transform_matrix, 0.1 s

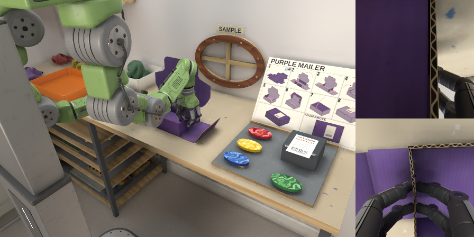R 520 -100 39, 1 0 -100, 2 100 0, 0, tips 19 -6 146, 18 8 140, -18 7 139, -18 -7 139. L 545 115 49, 80 -3 -60, 1 100 -4, 23, tips 18 16 144, 18 -23 146, -18 -12 144, -18 13 144. Base. Camera -287 -741 682, 64 57 -51, 63 -78 -7
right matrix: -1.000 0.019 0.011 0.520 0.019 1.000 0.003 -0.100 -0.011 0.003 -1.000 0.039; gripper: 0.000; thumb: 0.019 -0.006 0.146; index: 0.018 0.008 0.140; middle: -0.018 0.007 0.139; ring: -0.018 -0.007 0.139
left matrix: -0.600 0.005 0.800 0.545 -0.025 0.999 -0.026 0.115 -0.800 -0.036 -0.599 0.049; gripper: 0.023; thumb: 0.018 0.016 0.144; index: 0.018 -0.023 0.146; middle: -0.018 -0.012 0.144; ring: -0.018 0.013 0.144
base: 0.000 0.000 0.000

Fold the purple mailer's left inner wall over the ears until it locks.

right matrix: -1.000 0.019 0.003 0.518 0.019 1.000 0.001 -0.101 -0.003 0.001 -1.000 0.033; thumb: 0.019 0.001 0.143; index: 0.018 -0.003 0.136; middle: -0.018 -0.007 0.132; ring: -0.018 0.007 0.132
left matrix: -0.604 0.004 0.797 0.545 -0.023 1.000 -0.022 0.117 -0.797 -0.031 -0.603 0.047; gripper: 0.027; thumb: 0.018 0.019 0.147; index: 0.018 -0.025 0.147; middle: -0.018 -0.018 0.147; ring: -0.018 0.019 0.147
